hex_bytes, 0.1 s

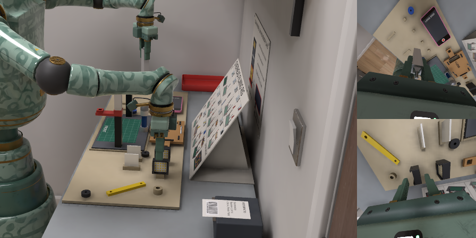R -27 649 1275, 0 100 0, 4 0 100, 42. L -108 527 1849, 1 100 0, 56 0 -83, 22. Base. Camera 741, 2 39 92, 100 -4 0

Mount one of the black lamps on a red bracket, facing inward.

8008008008008008009ED75285F77E7FB8076F0FF8800800800
